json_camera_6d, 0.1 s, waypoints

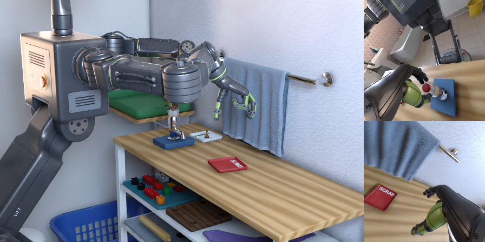R 159 -19 1715, -1 96 28, 97 -6 25, 92, tips 15 -7 124, 24 101 125, 6 101 125, -10 40 66, -21 39 60. L -33 -61 2105, 1 96 28, 40 -26 88, 32, tips 15 -23 125, 24 -70 125, 7 -71 125, -10 -41 66, -21 -39 59. Base. Camera 681, 0 -96 -28
{"right": {"position": [0.159, -0.019, 1.715], "rotation": [-0.257, -0.278, 0.926, 0.966, -0.064, 0.249], "gripper": 0.092, "thumb": [0.015, -0.007, 0.124], "index": [0.024, 0.101, 0.125], "middle": [0.006, 0.101, 0.125], "ring": [-0.010, 0.040, 0.066], "little": [-0.021, 0.039, 0.060]}, "left": {"position": [-0.033, -0.061, 2.105], "rotation": [-0.914, -0.108, 0.390, 0.405, -0.258, 0.877], "gripper": 0.032, "thumb": [0.015, -0.023, 0.125], "index": [0.024, -0.070, 0.125], "middle": [0.007, -0.071, 0.125], "ring": [-0.010, -0.041, 0.066], "little": [-0.021, -0.039, 0.059]}, "base": [0.000, 0.000, 0.000]}

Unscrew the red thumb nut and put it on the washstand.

{"right": {"position": [0.159, -0.019, 1.715], "rotation": [-0.262, -0.275, 0.925, 0.965, -0.070, 0.252], "gripper": 0.092, "thumb": [0.015, -0.006, 0.124], "index": [0.023, 0.101, 0.125], "middle": [0.006, 0.100, 0.125], "ring": [-0.010, 0.040, 0.066], "little": [-0.021, 0.039, 0.060]}, "left": {"position": [-0.033, -0.060, 2.104], "rotation": [-0.915, -0.110, 0.388, 0.403, -0.262, 0.877], "gripper": 0.030, "thumb": [0.015, -0.026, 0.125], "index": [0.024, -0.068, 0.125], "middle": [0.007, -0.069, 0.125], "ring": [-0.010, -0.040, 0.066], "little": [-0.022, -0.040, 0.059]}, "base": [0.000, 0.000, 0.000]}
